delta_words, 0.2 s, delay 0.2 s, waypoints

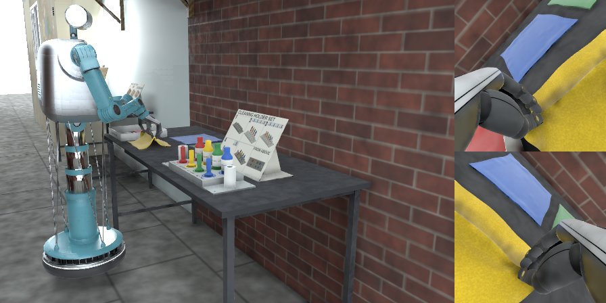R -436 463 2446, 0 100 -1, 89 1 45, 0, tips 15 41 122, 19 57 125, 5 55 124. L -525 462 2624, 0 100 0, -89 0 -45, 0, tips 18 -44 122, 23 -58 125, 5 -53 123. Base. Camera 532, 0 22 98, 100 0 0

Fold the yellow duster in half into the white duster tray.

R up 35 tipaway 0 close 1t503520491i500484493m500496498 L up 35 tipaway 0t500484492i497517493m500503498 B500500500
